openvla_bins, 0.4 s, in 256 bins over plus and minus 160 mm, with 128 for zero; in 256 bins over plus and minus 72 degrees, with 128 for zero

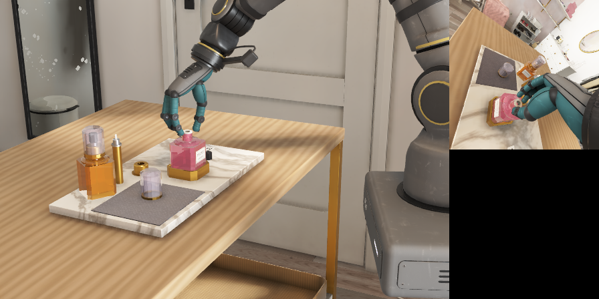R -68 -40 1232, 3 95 31, -89 17 -41, 19, tips 13 22 105, 20 55 106, 5 52 104. Camera 1298, -2 -94 -33

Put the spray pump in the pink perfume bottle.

95 113 112 129 137 132 82 128 129 128 128 127 127 128 127 128
